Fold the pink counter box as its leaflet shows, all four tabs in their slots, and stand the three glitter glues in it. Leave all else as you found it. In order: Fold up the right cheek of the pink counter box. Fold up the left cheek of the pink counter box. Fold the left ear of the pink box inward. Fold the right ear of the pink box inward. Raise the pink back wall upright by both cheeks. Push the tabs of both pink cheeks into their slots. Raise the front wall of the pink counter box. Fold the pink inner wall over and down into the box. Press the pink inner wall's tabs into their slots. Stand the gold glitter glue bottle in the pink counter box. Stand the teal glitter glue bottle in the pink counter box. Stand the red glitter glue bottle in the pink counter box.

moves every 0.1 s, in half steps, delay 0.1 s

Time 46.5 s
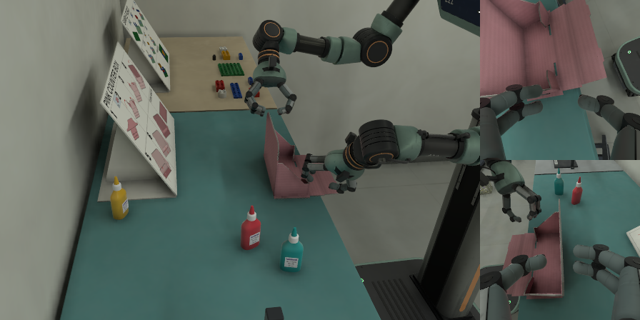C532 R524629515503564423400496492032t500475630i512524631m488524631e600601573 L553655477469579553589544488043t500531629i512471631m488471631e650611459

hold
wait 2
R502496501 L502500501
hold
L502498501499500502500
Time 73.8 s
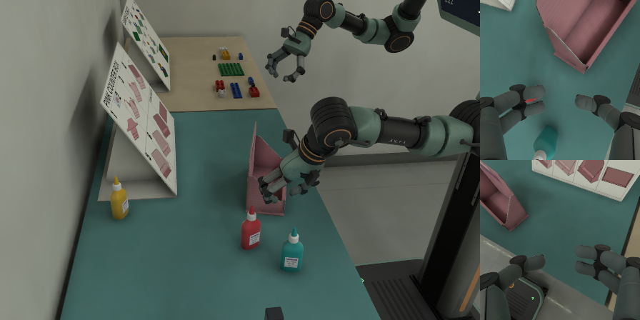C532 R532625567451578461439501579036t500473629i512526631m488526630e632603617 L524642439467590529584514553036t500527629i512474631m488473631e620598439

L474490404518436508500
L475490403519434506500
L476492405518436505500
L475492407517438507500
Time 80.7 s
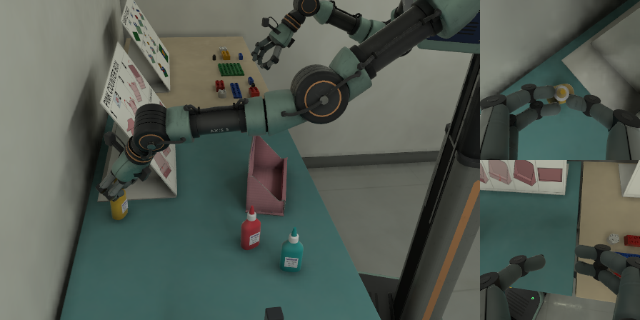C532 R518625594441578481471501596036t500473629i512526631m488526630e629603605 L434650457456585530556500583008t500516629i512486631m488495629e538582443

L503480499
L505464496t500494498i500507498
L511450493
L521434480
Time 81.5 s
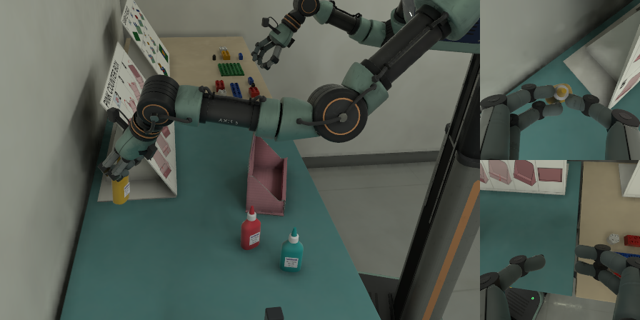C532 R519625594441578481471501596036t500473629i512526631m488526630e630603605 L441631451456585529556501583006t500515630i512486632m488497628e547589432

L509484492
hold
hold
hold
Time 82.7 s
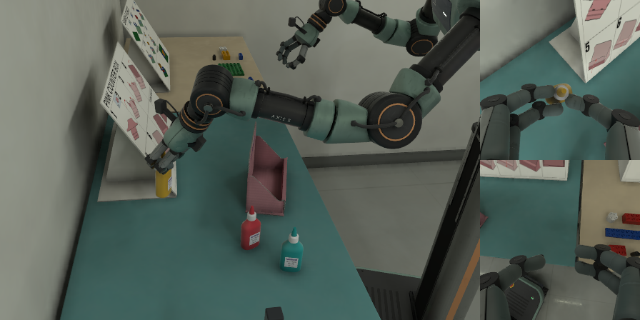C532 R546624597440578481471501596036t500473629i512526631m488526630e659603609 L470627452456584530556500583006t500515630i512486632m488497628e576589433

B472491500
hold
hold
hold
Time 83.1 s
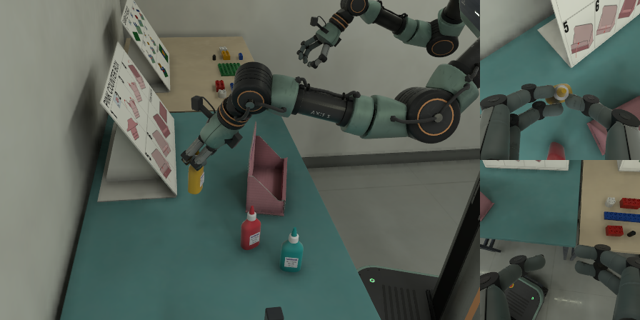C532 R556625599440578481471501596036t500473629i512526631m488526630e665603609 L480627454456584530556500583006t500515630i512486632m488497628e583588435

hold
hold
hold
hold
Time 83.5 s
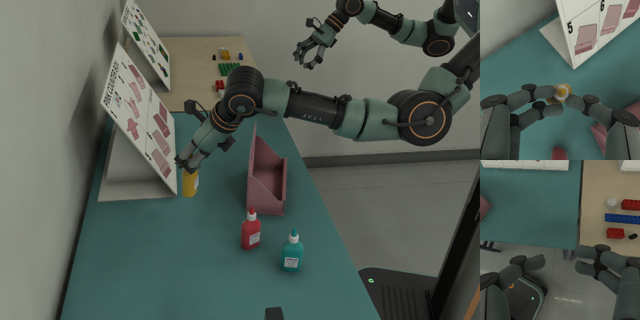C532 R554625598441578481471501596036t500473629i512526631m488526630e665603609 L478628453456585530556500583006t500515630i512486632m488497628e583589434

hold
hold
hold
hold
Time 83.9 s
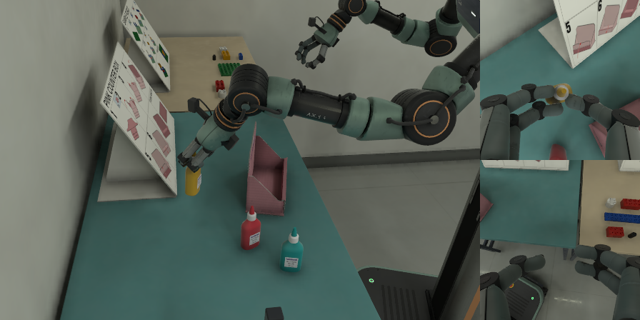C532 R554625599441578481471501596036t500473629i512526631m488526630e665603609 L478628453456585530556500583006t500515630i512486632m488497628e583588435

L516470500
L528442500
L544420507
L559416518501502498500
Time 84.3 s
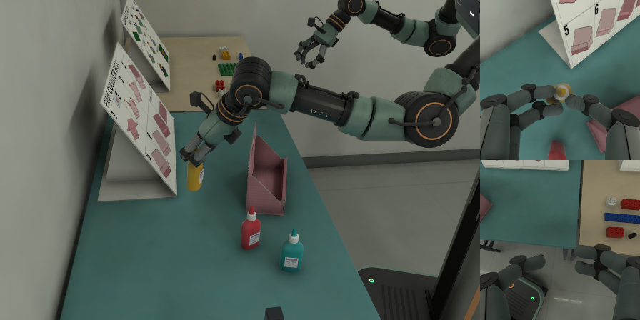C532 R554625599441578481471501596036t500473629i512526631m488526630e666603609 L482621454456585530556500583006t500515630i512486632m488497628e586589431

L574426531499504497500
L587442545499506497500
L592468557499506497500
L590488563501506498500
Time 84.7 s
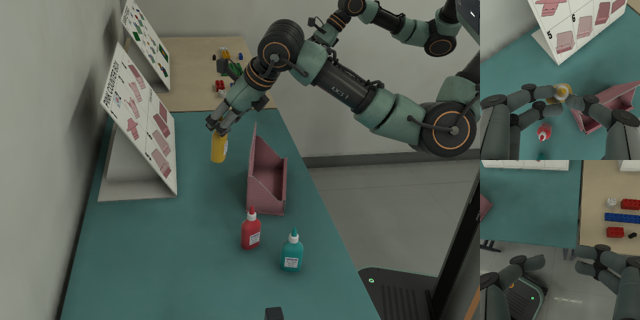C532 R554625599441578481471501596036t500473629i512526631m488526630e665603609 L497607461457585530559500581006t500515630i512486632m488497628e593593427

L589508570502506497500
L587522573500506496500
L580534574t500495497i500509495
L573544574499506497500
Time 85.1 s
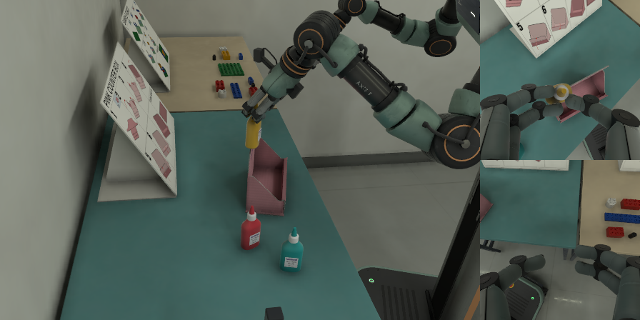C532 R554625599441578481471501596036t500473629i512526631m488526630e665603609 L515610476460586532562500579006t500515630i512486632m488497628e605603437

L566556575
L557564570499506497500
L543576566499506497500
L524580558501506498500
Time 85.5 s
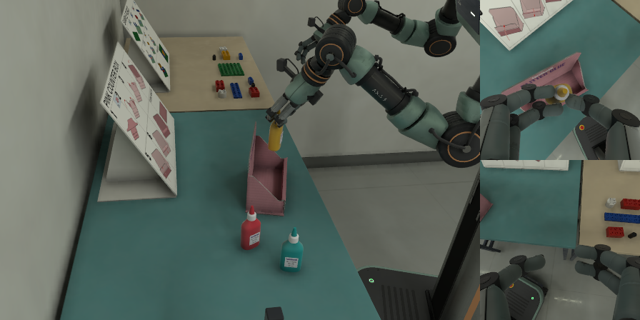C532 R555625599441578481471501596036t500473629i512526631m488526630e665603609 L528623491463587533564499576006t500515630i512486631m488497628e620610458

L507572541501504498500
L493550521
L492526507
L497506501500500500500
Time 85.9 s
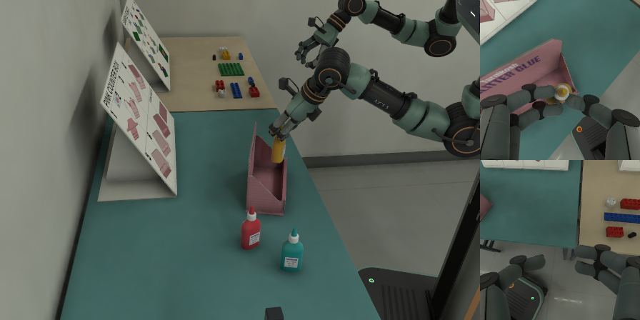C532 R554625599441578481471501596036t500473629i512526631m488526630e665603609 L529636499464587534566498575006t500515630i512486631m488497628e624610465

hold
hold
hold
hold
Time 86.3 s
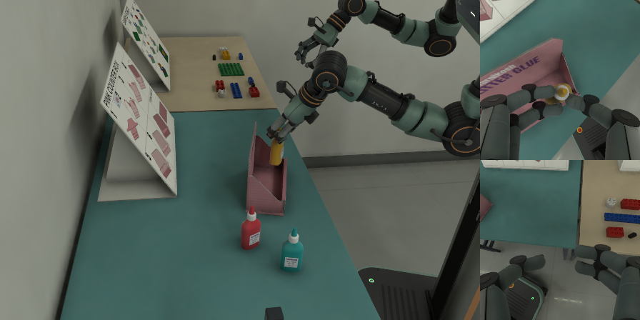C532 R555625599441578481471501596036t500473629i512526631m488526630e665603609 L528636499464587534566498575006t500515630i512486631m488497628e624610465

L495510501
L488522505
L487534506
L490540506
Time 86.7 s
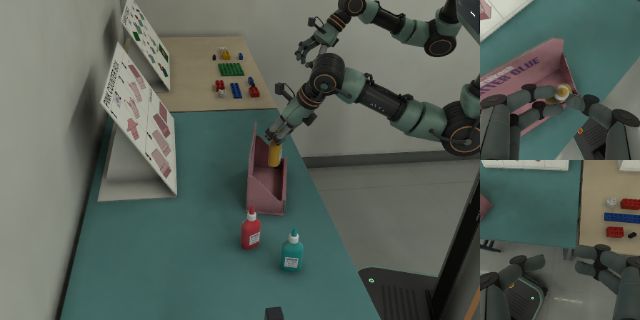C532 R555625599441578481471501596036t500473629i512526631m488526630e665603609 L527640500464587534566498575006t500515630i512486631m488497628e623610465

L494540503
L497534501
L501526498
L504518498t500496498i500506497
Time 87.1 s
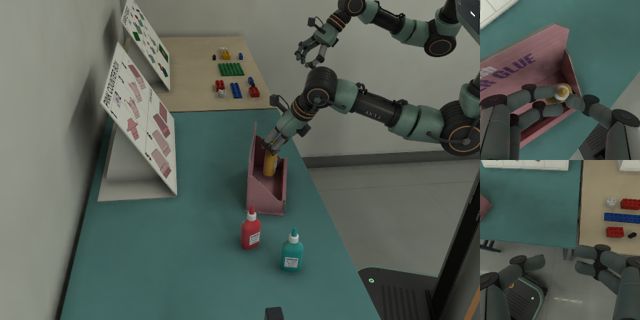C532 R554625599441578481471501596036t500473629i512526631m488526630e665603609 L525648501464587534566498575006t500515630i512486631m488497628e623610465

Lt500499499i500502499
Lt500501500i500499500m500499500
Lt500502500i500498500m500498500
Lt500504500i500496500m500496500
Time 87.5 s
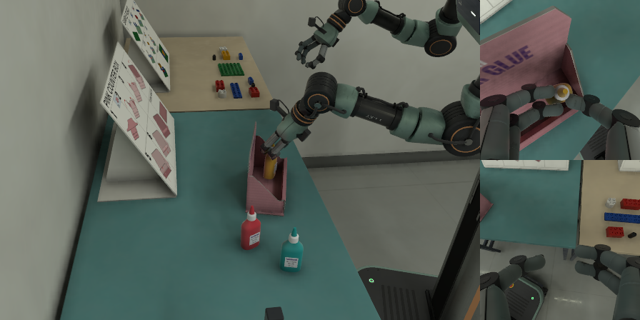C532 R555625599441578481471501596036t500473629i512526631m488526630e665603609 L525650501464587534566498575007t500516630i512486631m488497628e623610465

Lt500505500i500495500m500495500
Lt500506500i500492500m500486502
Lt500504500i500494500m500486502
Lt500501500
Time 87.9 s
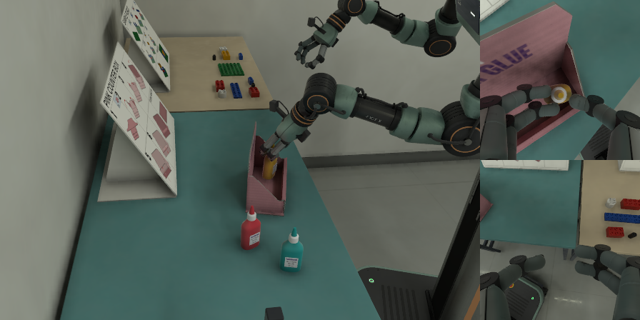C532 R554625599441578481471501596036t500473629i512526631m488526630e665603609 L525650501464587534566498575021t500522630i512479631m488487629e623610465

hold
Lt500500499
Lt500500499
Li500501500
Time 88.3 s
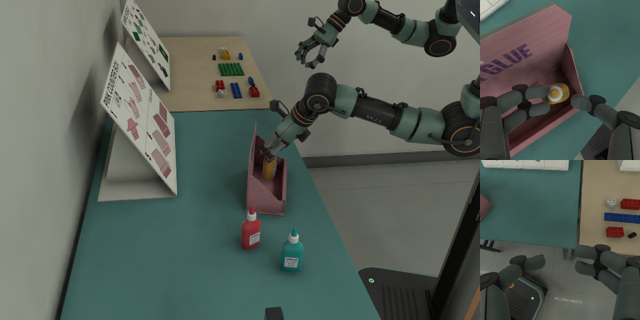C532 R554625599441578481471501596036t500473629i512526631m488526630e665603609 L525650501464587534566498575027t500522629i512477631m488480630e623610465

Li500502499
hold
Li500502500
hold
Li500501500
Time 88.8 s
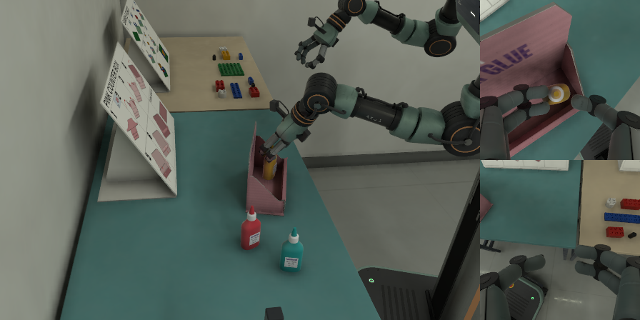C532 R554625599441578481471501596036t500473629i512526631m488526630e665603609 L525650501464587534566498575026t500522629i512479631m488480630e623610465

Lt500503501i500498500m500496501
L504486498i500497500
L506472494t500504500i500496500m500496500
L509456492m500497500
L513446485
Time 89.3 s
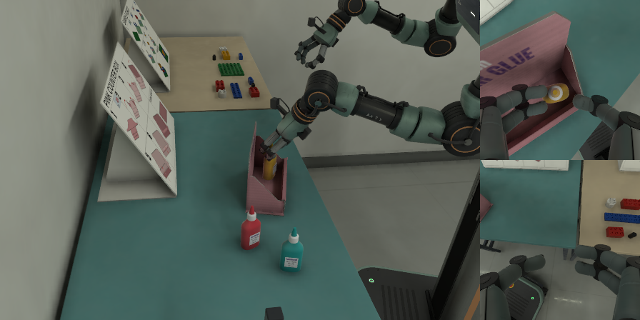C532 R554625599441578481471501596036t500473629i512526631m488526630e665603609 L526646500464587534566498575033t500526630i512475631m488476631e624610465

L516458472500502500500i500499500
L518476457500500500500
L520486438500492500500
L521488424500484500500
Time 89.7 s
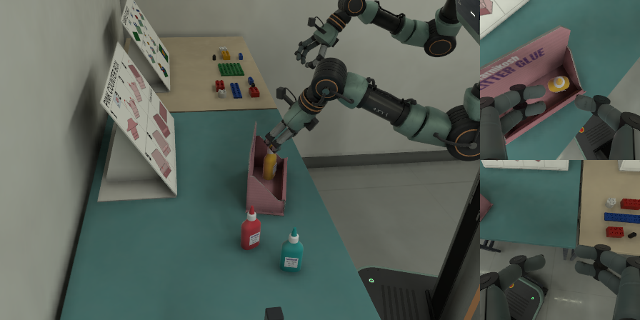C532 R554625599441578481471501596036t500473629i512526631m488526630e665603609 L529639494464587533566498575035t500527629i512474631m488474631e625611456

L520490417500476500500
L517490418501468498500
L517492418501464498500
L514494416498462499500
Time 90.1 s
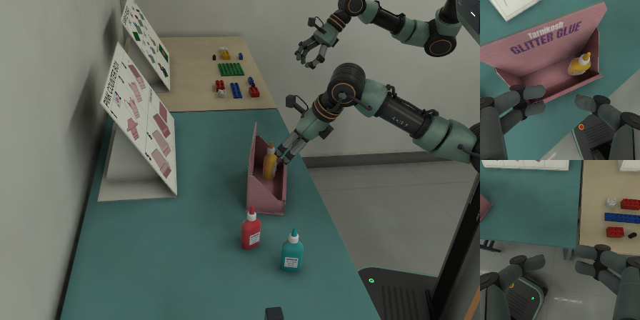C532 R555625599441578481471501596036t500473629i512526631m488526630e665603609 L533637476459587526550498587035t500527629i512474631m488474631e630608436

L513496417498462499500
L509496415498462499500
L509498415498464499500
L508500417500464500500
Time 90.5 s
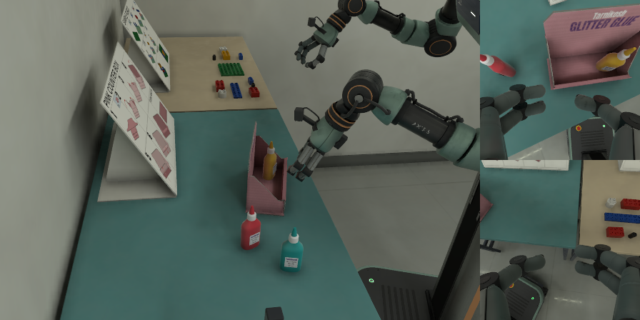C532 R554625599441578481471501596036t500473629i512526631m488526630e665603609 L535636458454588513525498597035t500527629i512474631m488474631e633601417

L506502418500462500500
L504502417498462499500
L504502417498462499500
L504502417498462499500
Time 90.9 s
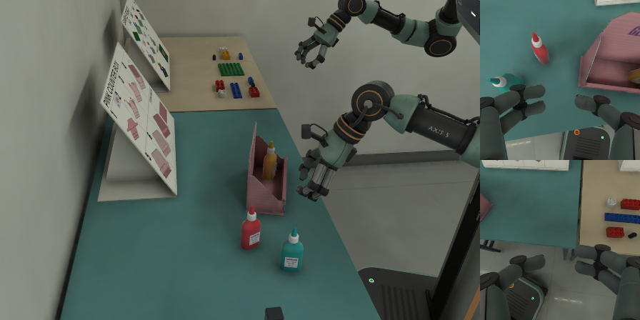C532 R554625599441578481471501596036t500473629i512526631m488526630e665603609 L536637441453588500498499600035t500527629i512474631m488474631e633588400

L501502418498464499500
L501504418497464501500
L501504434499470502500
L501502454500480500500
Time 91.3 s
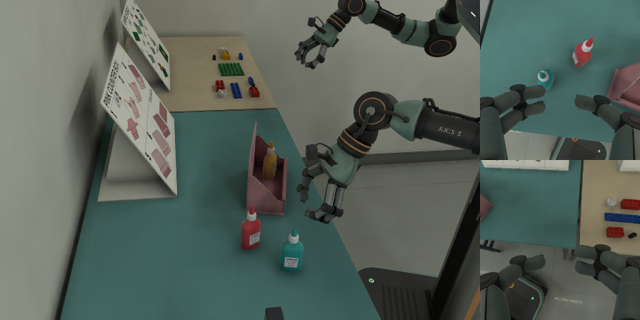C532 R554625598441578481471501596036t500473629i512526631m488526630e665603609 L536638423455588487472500596035t500527629i512474631m488474631e630576391

L501500478498490499500
hold
hold
L503496499500500500500
